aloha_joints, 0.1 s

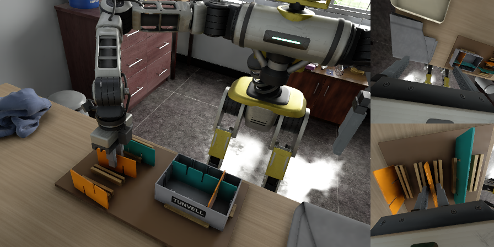R joints 92 57 -108 92 -89 73 -58, 466 -323 803, 0 0 -100, -100 -5 0, 21. L joints 125 27 -112 70 -60 97 -141, 510 176 1080, 0 0 -100, 0 -100 0, 110. Torso joints 339. Base. Camera 858 -4 1311, -75 -26 -61, -39 92 9
[2.187, 0.475, -1.951, 1.228, -1.039, 1.690, -2.461, 1.00, 1.611, 1.001, -1.893, 1.604, -1.558, 1.280, -1.019, 0.19, 0.339, 0.000, 0.000, 0.000]

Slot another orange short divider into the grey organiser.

[2.187, 0.475, -1.951, 1.228, -1.039, 1.690, -2.461, 1.00, 1.610, 1.001, -1.893, 1.604, -1.559, 1.280, -1.019, 0.00, 0.339, 0.000, 0.000, 0.000]
